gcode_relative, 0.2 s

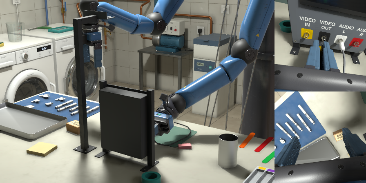R 616 -224 240, 0 0 -100, 0 100 0, 94. L 634 186 62, 89 39 -26, 40 -92 0, 10. Base. Camera 1360 1335 662, -50 -81 -31, -85 53 -2

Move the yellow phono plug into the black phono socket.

T2 G91 G1 X7.1 Y-2.8 Z0.0 A0.0 B0.0 C0.0 S0.3
M100 (base) 0.4 0.1 0.0
